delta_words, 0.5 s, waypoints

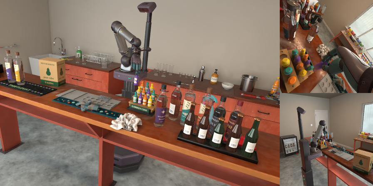R 14 384 1429, -1 100 0, 11 0 -99, 9, tips 15 34 125, 24 56 126, 6 59 125, -10 42 57, -22 41 52. Base. Camera 674, 3 35 93, 100 -9 0

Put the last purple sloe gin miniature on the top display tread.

R right 140 up 20 away 20 ccw 13 close 9t501509497i499495498m500496498r500500500l500500500 B500501500
